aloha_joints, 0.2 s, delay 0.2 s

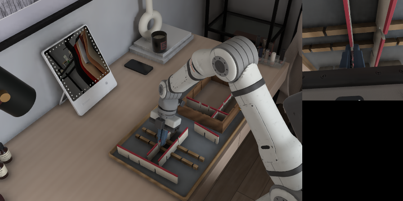R joints -8 36 105 25 47 -124, 553 138 806, -13 29 -95, -92 -40 0, 4. Torso joints 412. Camera -195 535 1779, 67 -33 -67, -49 -87 -6
[-0.139, 0.631, 1.838, 0.438, 0.814, -2.172, 0.04, 0.412]

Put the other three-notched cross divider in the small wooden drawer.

[-0.139, 0.609, 1.837, 0.429, 0.835, -2.159, 0.00, 0.413]
